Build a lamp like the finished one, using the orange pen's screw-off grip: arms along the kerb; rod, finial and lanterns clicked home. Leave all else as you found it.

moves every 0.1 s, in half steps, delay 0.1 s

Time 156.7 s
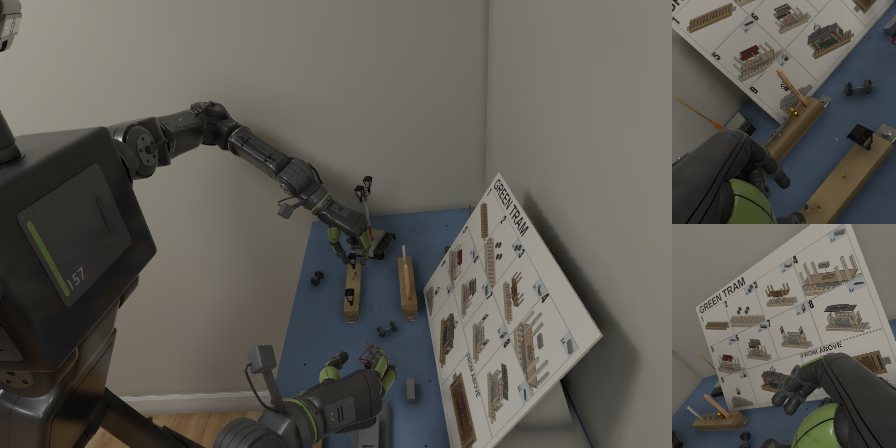C530 R488623373510536593599499490030t515524624i524569625m506569626r490540566l479539559e405601278 L487642464506600497407506537014t515474624i515432625m506456574r490460566l479461559e407569522

L498496499
hold
hold
hold
L499512497503500499500t500495500i500504500
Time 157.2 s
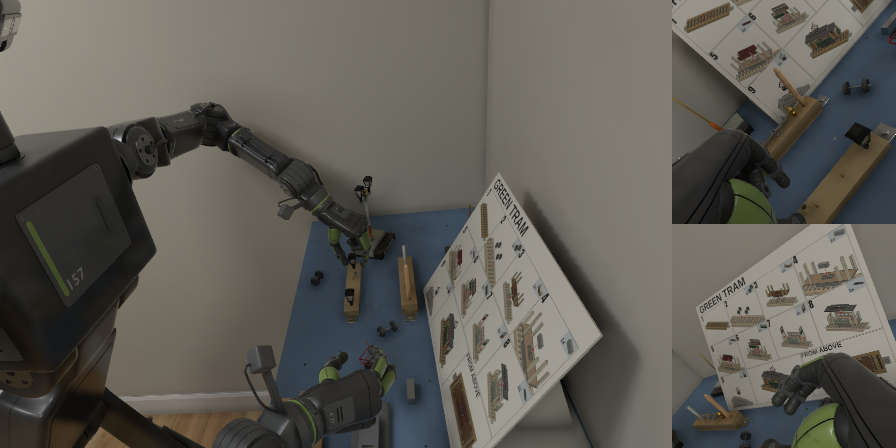C530 R487623373510536593599499490030t515524624i524569625m506569626r490540566l479539559e405601278 L487642464505600496408506538015t515474624i515432625m506456574r490460566l479461560e407570522

L499528497
L498532499503500499500t500495500i500504500e503524495
L498528499t500496500i500504500
L499514497t500496500i501504500
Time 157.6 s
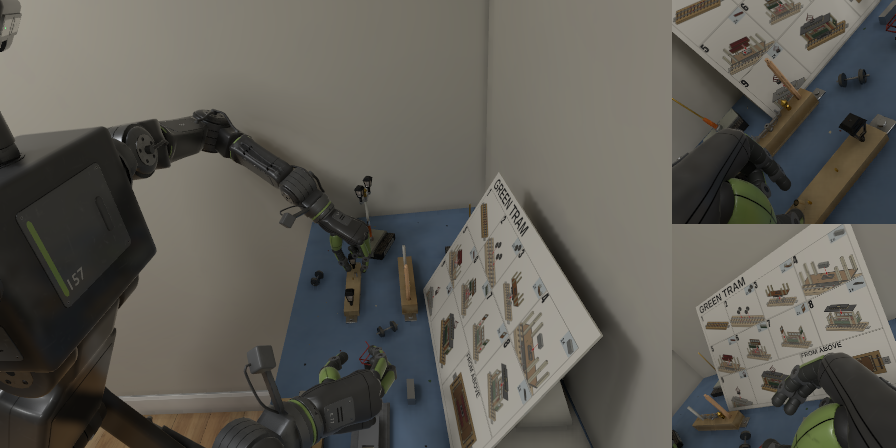C530 R487624373510536593599499490030t515524624i524569625m506569626r490540566l479539559e405601278 L487647464506600498408506538009t515470624i515435625m506456574r490460566l479461560e407574521

L496504498t500496500i501504500
Lt500496500i501504500
Lt500496500i500504500
Lt500495500i500504500
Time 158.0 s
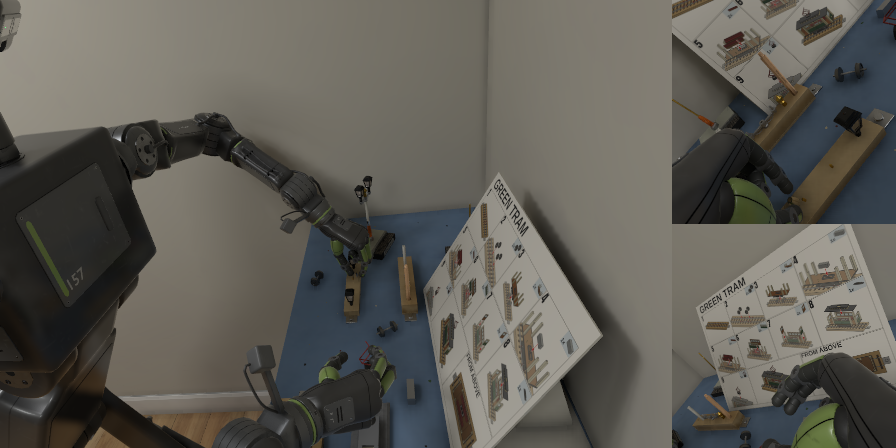C530 R487623373510536593599499490030t515524624i524569625m506569626r490540566l479539559e405601278 L487649464506600498408506538003t515466624i516440625m506456574r490460566l479461560e407576521

Lt500495500i500504500
Lt500494499i500504500
Lt500497499i500502500
L500498500t501495498i501504498m500500499r500500499l500500499
